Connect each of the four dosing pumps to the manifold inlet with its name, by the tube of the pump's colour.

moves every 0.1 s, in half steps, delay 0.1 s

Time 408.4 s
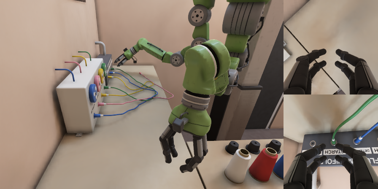C528 R455595563421561505494500400024t519480647i518520646m482520646r482480647e569573521 L529585318485597479421501562024t518520646i518480647m482480647r482520646e580557387

R537504503501538503500
R542504503501538503500
R547504502501538503500
R553506501501538503500
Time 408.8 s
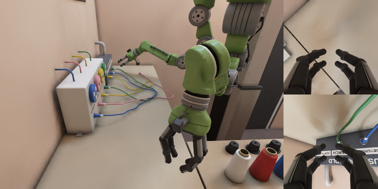C528 R463595564424559527466500406024t519480646i518520646m482520646r482480647e579575514 L528585318485597479421501562024t518520646i518480647m482480647r482520646e580557387

R557508501502538504500
R561510498502538501500
R566512494502540501500
R573512489502540501500
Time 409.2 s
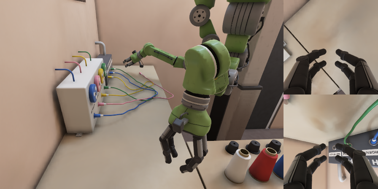C528 R476597565434558548441500419024t519480646i518520646m482520646r482480647e588576509 L529585318485597479421501562024t518520646i518480647m482480647r482520646e580557387

R582514485502540501500
R587516481500538500500
R502500501500500500500
hold
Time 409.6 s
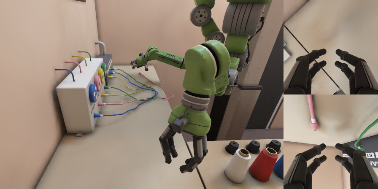C528 R493600562450557565421500439024t519480646i518520646m482520646r482480647e600576507 L529585318485597479421501562024t518520646i518480647m482480647r482520646e580557387

hold
hold
hold
hold
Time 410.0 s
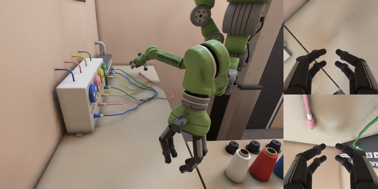C528 R488599563446557562425500434024t519480646i518520646m482520646r482480647e597576507 L528585318485597479421501562024t518520646i518480647m482480647r482520646e580557387

B495499500
B482498500
B468496500
B462495500
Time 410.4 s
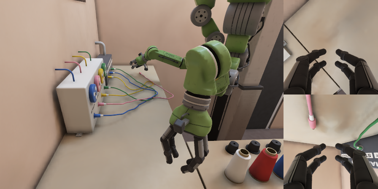C528 R490600563446557562425501434024t519480646i518520646m482520646r482480647e600576508 L530586319486597479421501562024t518520646i518480647m482480647r482520646e583557388

B466495500
R505498503 B479497500
hold
hold
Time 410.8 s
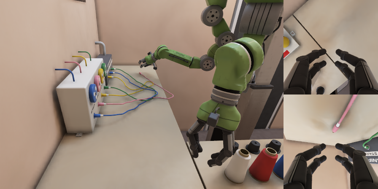C528 R508598567445556562425499434024t519480646i518520646m482520646r482480647e613576511 L548584323484596479421500562024t518520646i518480647m482480647r482520646e596557391

hold
hold
hold
hold
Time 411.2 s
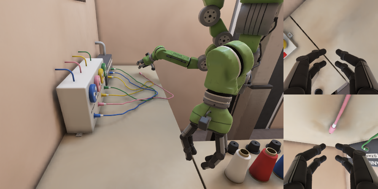C528 R502600566446557562425501434024t519480646i518520646m482520646r482480647e612576511 L543586322486597479421502562024t518520646i518480647m482480647r482520646e595557391

hold
hold
hold
R497502498
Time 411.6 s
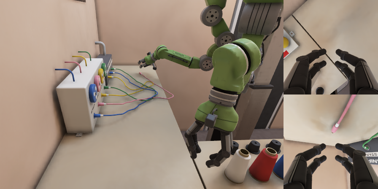C528 R505599566445557562425500434024t519480646i518520646m482520646r482480647e613576511 L546585322485597479421501562024t518520646i518480647m482480647r482520646e596557391

R501504491500508500500
R504506481500516500500
R503510471500522500500
R503512467500526500500
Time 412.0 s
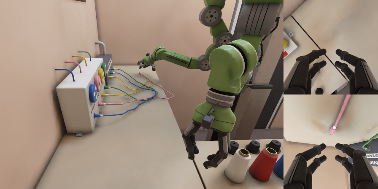C528 R504600565448557564423500437024t519480646i518520646m482520646r482480647e612576511 L544585322485597479421501562024t518520646i518480647m482480647r482520646e596557391

R501512470500524500500
R500510477500518500500
R500504488498510499500
R502500497
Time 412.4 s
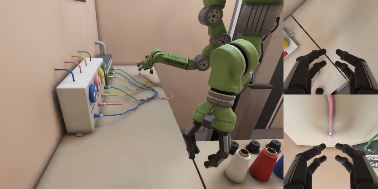C528 R505602558461556573412501452024t519480646i518520646m482520646r482480647e606577513 L545585322485597479421501562024t518520646i518480647m482480647r482520646e596557391

R504498500499502502500
hold
hold
R497514510498502499500t500503500i500498500m500498500r500503500
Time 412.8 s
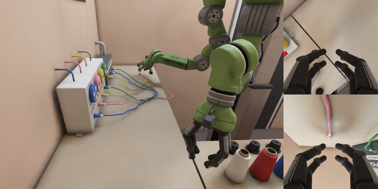C528 R505602557462557573411500454024t519480646i518520646m482520646r482480647e605577513 L545585322485597479421501562024t518520646i518480647m482480647r482520646e596557391

R493530519t500503499i500496499m500496499r500504499
R494538518498504499500t500509497i500486495m500486495r500514495
R497538512t499500500i500499500m500499500r500501500
R500534507t500507498i500490497m500490497r500511497
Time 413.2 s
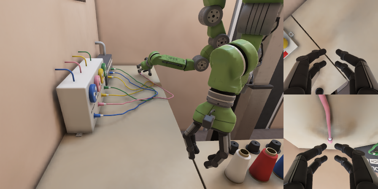C528 R504608560464558574410500456015t519484645i518515645m482515645r482485645e603577513 L545585322485597479421501562024t518520646i518480647m482480647r482520646e596557391

R502524504t500497502i500505503m500505503r500495503
R503512502t500505499i500493498m500493498r500507498
R502504501t500496502i500506502m500506502r500494502
hold
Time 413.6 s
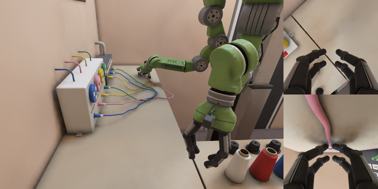C528 R504613561464558574410500456009t518487645i518512645m482512645r482488645e603578513 L545585322485597479421501562024t518520646i518480647m482480647r482520646e596557391

Rt500495502i500506502
Ri500504502m500503501
Rt500500501i500500502m500498501r500502501
R502502504t500504500i500497501m500496500r500504500
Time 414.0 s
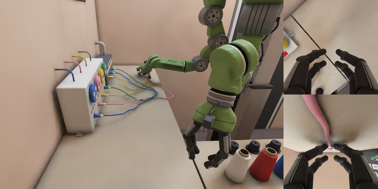C528 R503613561464558574410500456014t518484647i518514646m482516646r482485646e603578513 L545585322485597479421501562024t518520646i518480647m482480647r482520646e596557391

R503504506t500505500m500495500r500505500
Rt500506500i500495500m500495500r500506500
Rt500505500i500495500m500495500r500505500
R504506505t500503500i500495500m500495500r500505500
